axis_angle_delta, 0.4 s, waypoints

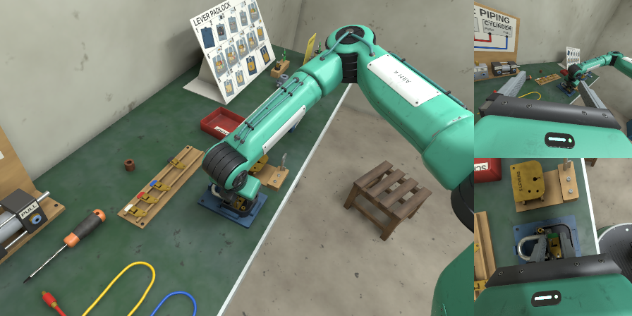R 465 -411 38, -14 -45 -88, -96 29 0, 30. L 506 69 316, 42 -90 -7, -89 -43 15, 110. Base. Camera 410 115 675, 10 -71 -70, -98 -21 7

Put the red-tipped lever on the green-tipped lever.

right position: 0.0 0.0 0.4; rotation: -0.99 0.09 0.08 0.2; gripper: 3.7
left position: 0.0 0.0 0.0; rotation: -0.70 -0.71 0.00 0.1
base: 0.0 0.0 0.0
